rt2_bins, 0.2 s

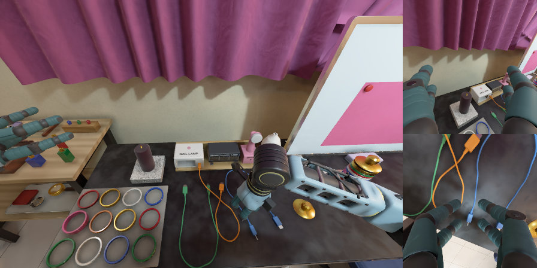R 352 -125 81, 6 2 -100, 56 -83 1, 26, tips 19 -21 131, 19 21 131, -19 21 131, -19 -21 131. L 385 340 359, 88 -48 -7, -46 -87 16, 112, tips 19 66 131, 19 -66 131, -19 -66 131, -19 66 131. Base. Camera 136 4 558, 75 3 -66, 4 -100 0

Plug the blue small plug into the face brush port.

0 120 120 116 128 129 107 195 128 128 128 128 128 128 128 128 128 128 128 128 128 128 128 128 128 128 0 128 128 128 128 128 128 128 128 128 128 128 128 128 128 128
